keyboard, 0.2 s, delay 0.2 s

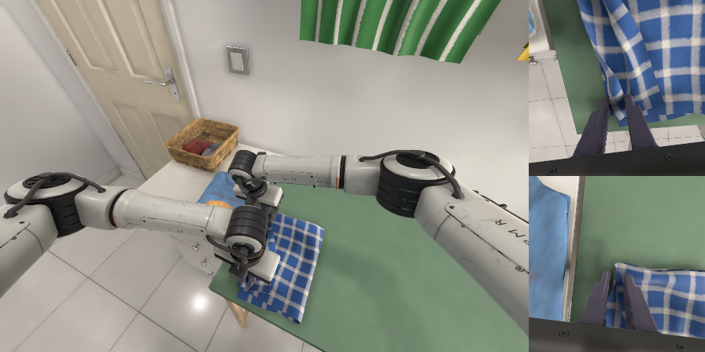R 15 538 362, 23 96 16, 89 -14 -43, 21. L -48 540 170, -8 100 3, 91 9 -41, 25. Base. Head 0 45. Camera 1343, 0 71 71, 100 0 0

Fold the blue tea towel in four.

R> a7 r3 w2 L> a12 r3 w5
